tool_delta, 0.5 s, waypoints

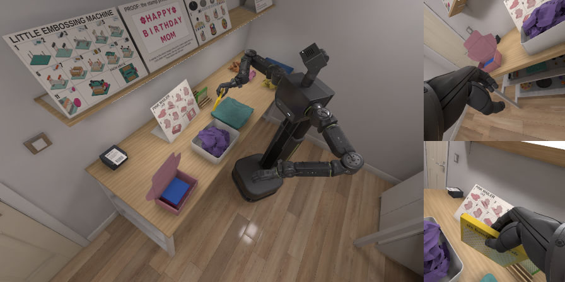R 163 883 1149, -29 90 -32, -95 -25 17, 9, tips 13 25 104, 18 47 106, 3 47 105, -10 47 102, -23 45 92. L 388 1017 568, -21 98 0, 98 21 -2, 30, tips 12 -18 104, 18 -61 105, 3 -61 105, -11 -61 102, -23 -63 92. Base. Camera 1169, 9 77 63, 99 -12 0

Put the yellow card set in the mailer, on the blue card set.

R689451557508514450491t499515495i499490496m500498499r500499500l501499500 L500500500500500500501t500500500i500499500m500501501r500500500l500500500 B500500500
